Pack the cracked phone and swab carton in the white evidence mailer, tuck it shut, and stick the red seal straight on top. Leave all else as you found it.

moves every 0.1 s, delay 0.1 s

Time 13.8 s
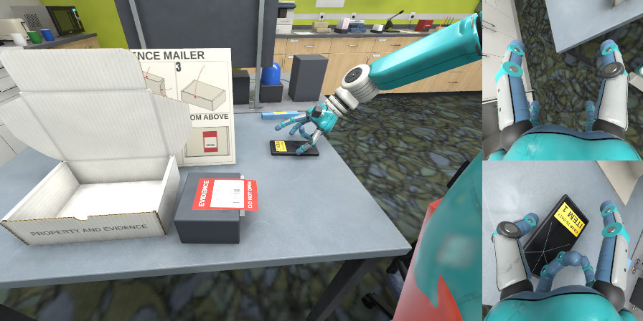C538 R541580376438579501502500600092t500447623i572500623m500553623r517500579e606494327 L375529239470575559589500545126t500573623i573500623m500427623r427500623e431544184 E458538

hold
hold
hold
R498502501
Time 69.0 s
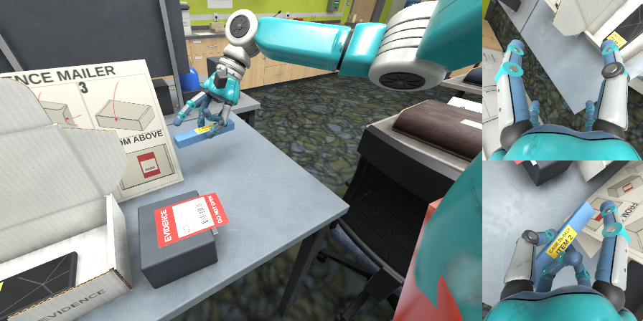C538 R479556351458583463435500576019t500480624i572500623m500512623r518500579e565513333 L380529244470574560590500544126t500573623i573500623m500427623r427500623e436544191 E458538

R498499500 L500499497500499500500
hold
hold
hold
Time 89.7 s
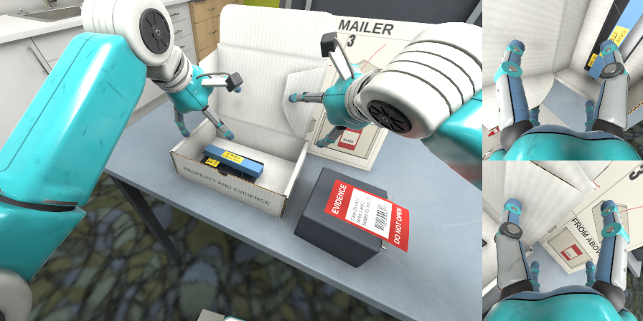C546 R544549334509557582598512481126t500424622i573500623m500573623r427500623e586535238 L484557342527581553557530424126t500572623i573500623m500427623r428500623e444543254 E514546

R497499491t500515501i488500500m500487500r513500501
R494498481r513500500
R493498471499500499500t500511500i490500499m500489500r512500500e503508484
R497497463498499498500t500507500i490500500m500489500r511500500e508507480
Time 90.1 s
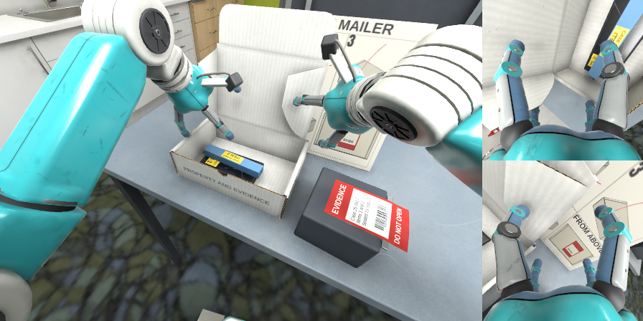C546 R543549330509557582597512481112t500436623i563500624m500562623r438500624e586536235 L484557342527581553557530424126t500572623i573500623m500427623r427500623e444543254 E514546

R507497462496497496500t500506500i489500500m500488500r512500500e515505477
R517495465495496495500t500505500i488500500m500489500r512500500e522500478
R525487473494494493500t500506500i489500500m500488500r511500500e530493487
R526475483494491492500t500507500i489500500m500495500r505500500e532486500
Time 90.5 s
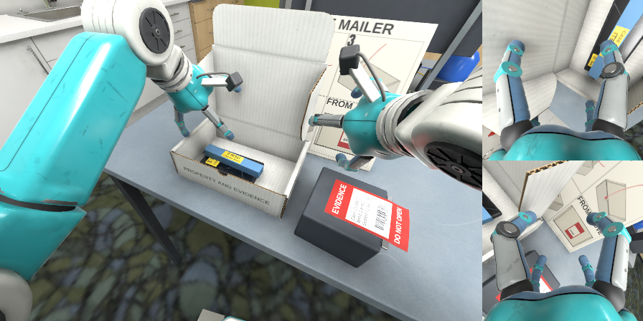C546 R544548316509560580598507484093t500444623i553500624m500551623r449500623e592538226 L485557342527581553557530424126t500572623i573500623m500427623r427500623e444543254 E514546

R507460501495487491500t500508500i495500500m500495500r505500500e519481525
R485449515496484490500t500509500i495500500m500496500r504500500e502477548
R473444522497483489500t500509500e491472559
R471444521498483490500t500507499i484500497m500485497r515500497e487468558 Li500500501
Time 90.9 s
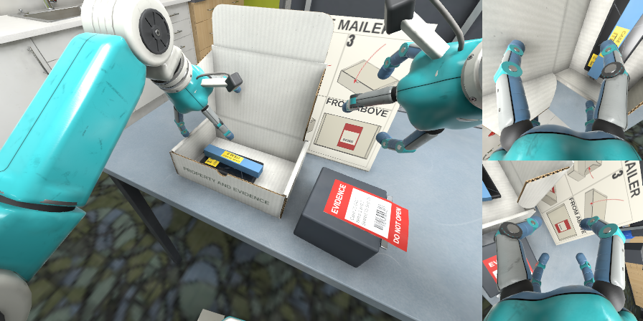C546 R550535311504565576600494500077t500453623i542500623m500543623r457500623e600530236 L484557342527581553557531424126t500572623i572500623m500427623r427500623e443543254 E514546

R473444521498484490500t500502500i499500500m500499500r501500500e485463554
R472444522498483491500t500501500e482459551
R470448527497483493500i506500501e480458545
R469455533497485497500e478461538
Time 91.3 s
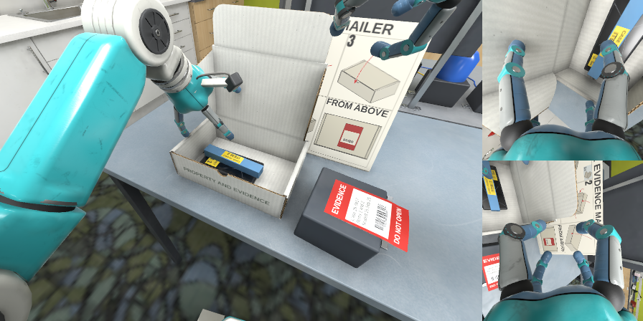C546 R537508320494567574593477528064t500460623i537500623m500537623r463500623e594515259 L484557342527581553557530424126t500572623i572500624m500427623r427500623e444543254 E514546

R468470543497488506500r499500500 Li501500499
R468485551496491513500
R474499553496495515500 Lr492500496
R481507551497497515500
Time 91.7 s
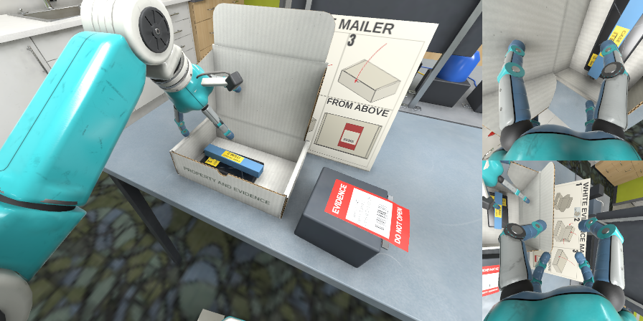C546 R523495337477570568588485546066t500460623i539500623m500540623r460500623e583502272 L484557342527581553557530424126t500572623i573500623m500427623r428500623e444543254 E514546

R493511538499498510500
R503512524
R505508512
R502503505500501500500
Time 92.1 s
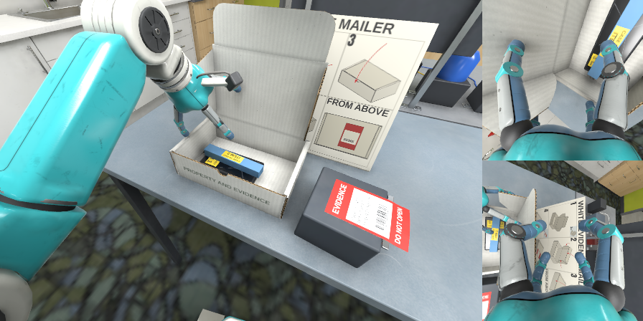C546 R518498354465568564587498549066t500460623i539500623m500540623r460500623e577500274 L485557342527581553557530424126t500572623i573500623m500427623r427500623e444543254 E514546

R501501502
hold
hold
Lr492500497
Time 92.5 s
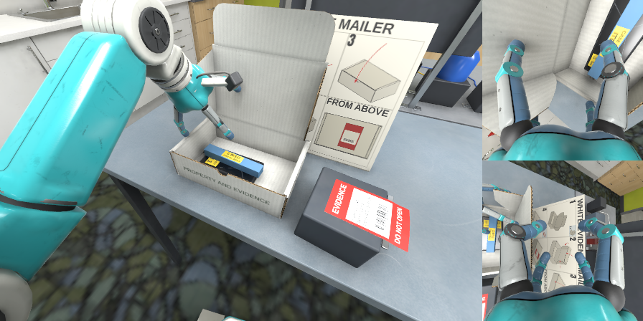C546 R519499355465568565587498549066t500460623i539500623m500540623r460500623e577501274 L484557342527581553557530424126t500572623i573500623m500427623r427500623e444543254 E514546

hold
R499501502
hold
hold
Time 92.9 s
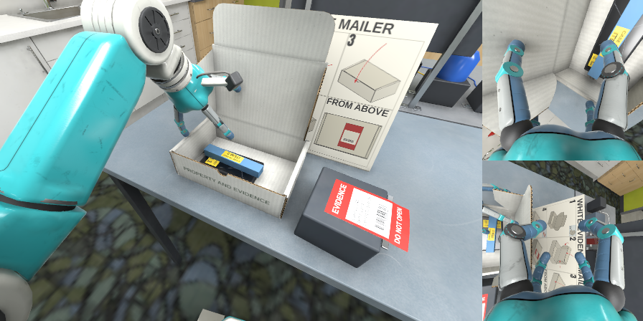C546 R519499355465568565587498548066t500460623i539500623m500540623r460500623e577501274 L484557342527581553557530424126t500572623i573500623m500427623r427500623e444543254 E514546

hold
R501508503499500501500
R502517505
R501522503498500501500
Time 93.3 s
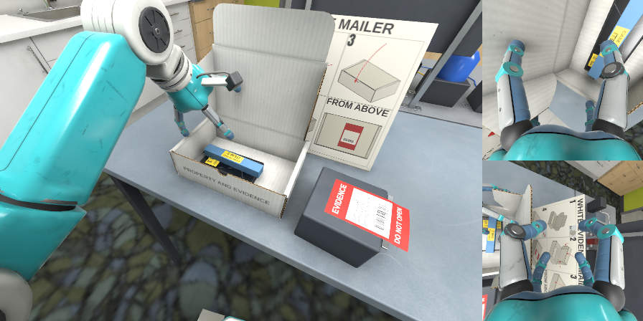C546 R519501355465568565587499548066t500460623i539500623m500540623r460500623e577501273 L485557342527581553557530424126t500572623i573500623m500427623r427500623e444543254 E514546

R499521499498500501500
R494514491498500501500e502509494
R490507483497500501500
R489508480495500502500
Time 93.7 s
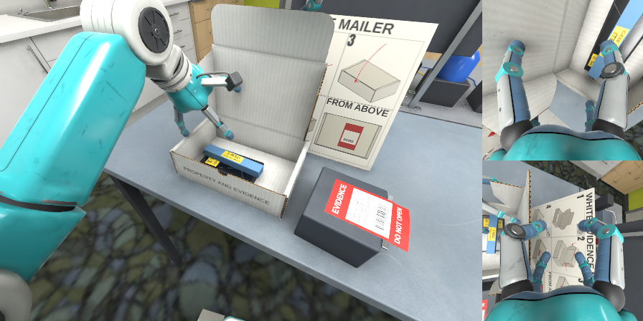C546 R519508355464569563588501548066t500460623i539500623m500540623r461500623e577505271 L484557341527581553557531424126t500572623i572500623m500427623r427500623e443543253 E514546

R489511482493500504500
R491515487489500506500r497500500 Li502500499
R493518490486500508500
R495519494484501509500r497500500 Li503500499
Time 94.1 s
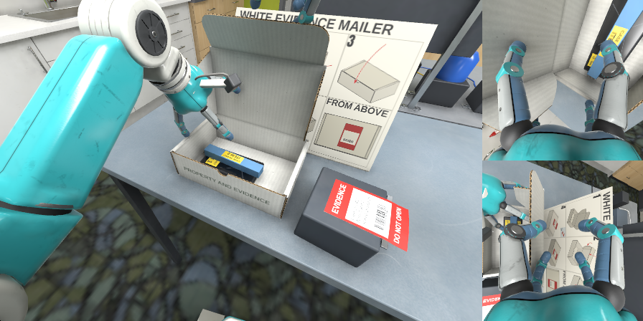C546 R515512346460574555587511548066t500460623i539500623m500540623r462500623e576508270 L484557341528580553557531424126t500572623i571500624m500427623r429500624e443543253 E514546

R497520497483501509500r495500500 L500510502r490500495
R497517499486500507500r493500500 L500502502i504500498
R498513501491500505500 L499493500i504500498r489500495
R499508501495500503500r492500500 L495491492i504500498
